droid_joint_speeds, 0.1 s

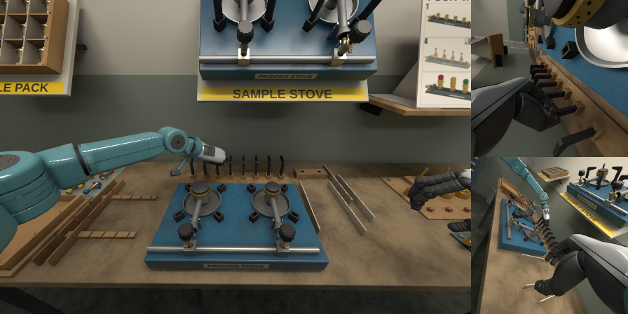R joints 111 106 -78 118 128 -64 -39, 406 -386 183, 18 20 -96, 64 72 27, 45, tips 15 17 124, 22 76 125, 4 77 125. L joints 106 27 -97 72 101 -32 -64, 721 72 83, 65 0 -76, 0 100 0, 5, tips 15 -33 125, 21 -54 126, 4 -54 125. Torso joints 184. Base. Head 0 33. Camera 212 0 437, 84 0 -54, 0 -100 0

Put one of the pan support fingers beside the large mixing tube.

[0.00, 0.00, 0.00, 0.00, 0.00, 0.00, 0.00, 0.53, 0.000, 0.000, 0.000, 0.000, 0.000, 0.000, 0.000, 0.000, 0.000, 0.01, 0.00, 0.00, 0.01, 0.00, -0.01, 0.01, 1.00, 0.000, 0.000, 0.000, 0.000, 0.000, 0.000, 0.000, 0.000, 0.000, 0.000, 0.000, 0.000, 0.00, 0.00, 0.00]
